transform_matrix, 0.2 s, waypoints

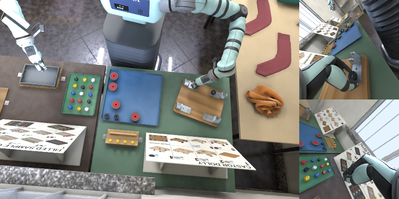R 469 -298 219, 14 10 -98, 81 57 17, 0, tips 12 34 104, 18 42 105, 4 41 105. L 296 420 39, -1 0 -100, -56 83 1, 15, tips 13 -20 104, 13 -59 106, 5 -36 61. Base. Camera 794 206 1065, -33 -2 -94, -22 97 6
right matrix: -0.575 0.806 0.144 0.469 0.818 0.566 0.099 -0.298 -0.001 0.175 -0.985 0.219; gripper: 0.000; thumb: 0.012 0.034 0.104; index: 0.018 0.042 0.105; middle: 0.004 0.041 0.105
left matrix: -0.830 -0.558 -0.012 0.296 -0.558 0.830 0.004 0.420 0.008 0.010 -1.000 0.039; gripper: 0.015; thumb: 0.013 -0.020 0.104; index: 0.013 -0.059 0.106; middle: 0.005 -0.036 0.061
base: 0.000 0.000 0.000

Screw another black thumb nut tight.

right matrix: -0.574 0.806 0.144 0.469 0.819 0.566 0.100 -0.299 -0.001 0.175 -0.985 0.219; thumb: 0.013 0.038 0.103; index: 0.017 0.039 0.105; middle: 0.004 0.040 0.105
left matrix: -0.630 -0.776 0.000 0.296 -0.776 0.630 -0.001 0.420 0.001 -0.001 -1.000 0.040; gripper: 0.000; thumb: 0.013 -0.026 0.103; index: 0.014 -0.052 0.104; middle: 0.005 -0.036 0.060
